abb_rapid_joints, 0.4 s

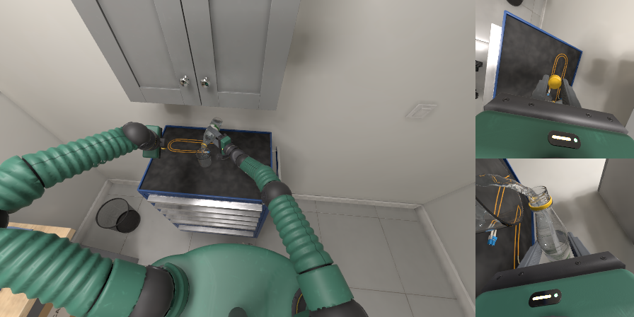R joints -19 95 15 36 132 42 -65, 752 230 120, 66 75 -3, 5 0 100, 59. L joints 83 49 85 118 94 -49 139, 540 378 251, 51 20 -84, 85 4 53, 31. Torso joints 824. Base. Camera 107 12 840, 57 6 -82, 11 -99 0
T_ROB_R: MoveAbsJ [-19.0,95.3,14.6,35.5,131.6,41.6,-65.5], vmax, fine, tool0;
T_ROB_R: g_MoveTo 59.1;
T_ROB_L: MoveAbsJ [82.8,48.7,85.0,117.9,93.9,-49.4,139.3], vmax, fine, tool0;
T_ROB_L: g_MoveTo 30.6;
Set_torso [823.6];
Set_base [0.0,0.0,0.0];

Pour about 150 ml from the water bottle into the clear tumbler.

T_ROB_R: MoveAbsJ [-18.8,95.2,14.8,36.0,132.0,42.5,-66.9], vmax, fine, tool0;
T_ROB_R: g_MoveTo 55.4;
T_ROB_L: MoveAbsJ [82.9,48.6,85.1,118.0,93.9,-49.4,139.3], vmax, fine, tool0;
T_ROB_L: g_MoveTo 26.8;
